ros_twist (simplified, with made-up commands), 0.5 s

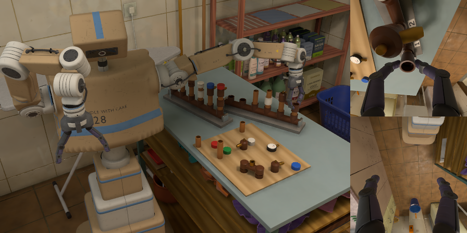R 383 -144 1116, 0 0 -100, 0 100 0, 126, tips 0 -74 146, 0 74 147. L 127 828 919, 17 4 -99, -34 94 -2, 26, tips 0 19 144, 0 -23 145. Base. Camera 1363 -180 1826, -80 28 -53, 35 94 -4

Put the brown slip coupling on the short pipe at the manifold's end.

right_twist: {linear: {x: 0.000, y: 0.000, z: 0.000}, angular: {x: 0.00, y: 0.00, z: 0.00}}
right_gripper: {position: 0.126}
right_thumb: {thumb_x: 0.000, thumb_y: 0.000, thumb_z: 0.000}
right_index: {index_x: 0.000, index_y: 0.000, index_z: 0.000}
left_twist: {linear: {x: 0.000, y: -0.001, z: -0.002}, angular: {x: 0.00, y: 0.00, z: 0.00}}
left_gripper: {position: 0.049}
left_thumb: {thumb_x: 0.000, thumb_y: 0.080, thumb_z: 0.031}
left_index: {index_x: 0.000, index_y: -0.099, index_z: 0.046}
cmd_vel: {linear: {x: 0.000, y: 0.000}, angular: {z: 0.000}}
